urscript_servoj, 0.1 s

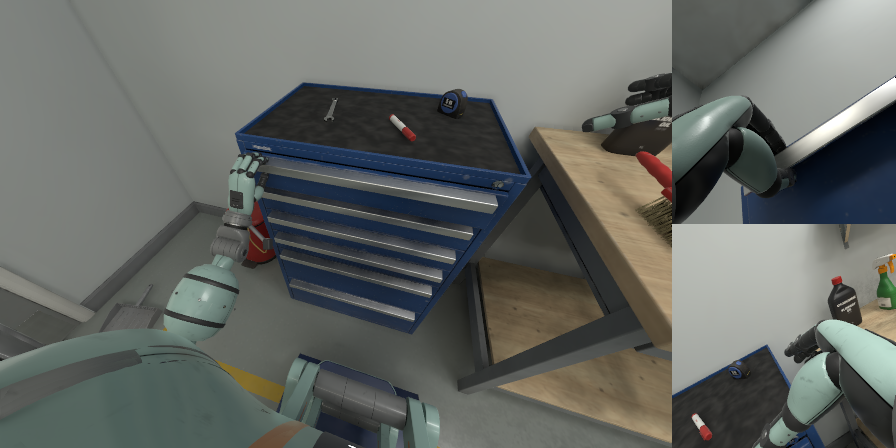R joints 58 60 -22 140 -131 86 -66, 504 -225 293, 60 63 -50, 77 -63 13, 96, tips 15 -12 123, 21 106 124, 4 106 125, -13 107 122. L joints -6 17 9 111 15 23 5, 547 339 79, 100 0 2, 2 1 -100, 12, tips 15 -36 123, 17 -63 124, 4 -63 124, -13 -63 121. Torso joints 288. Camera 125 23 396, 65 20 -73, 29 -96 0
servoj([1.0200, 1.0555, -0.3822, 2.4473, -2.2934, 1.5015, -1.1538]) # right
rq_move(0) # right
set_thumb([0.015, -0.012, 0.123]) # right
set_index([0.021, 0.106, 0.124]) # right
set_middle([0.004, 0.106, 0.125]) # right
set_ring([-0.013, 0.107, 0.122]) # right
servoj([-0.1111, 0.3040, 0.1552, 1.9447, 0.2560, 0.3955, 0.0814]) # left
rq_move(223) # left
set_thumb([0.015, -0.036, 0.123]) # left
set_index([0.017, -0.063, 0.124]) # left
set_middle([0.004, -0.063, 0.124]) # left
set_ring([-0.013, -0.063, 0.121]) # left
set_torso([0.288])

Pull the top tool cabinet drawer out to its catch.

servoj([-0.2138, 0.2955, 0.1930, 2.0410, 0.2685, 0.3802, 0.0891]) # left
rq_move(255) # left
set_thumb([0.020, -0.074, 0.102]) # left
set_index([0.020, -0.038, 0.114]) # left
set_middle([0.005, -0.050, 0.119]) # left
set_ring([-0.012, -0.056, 0.119]) # left
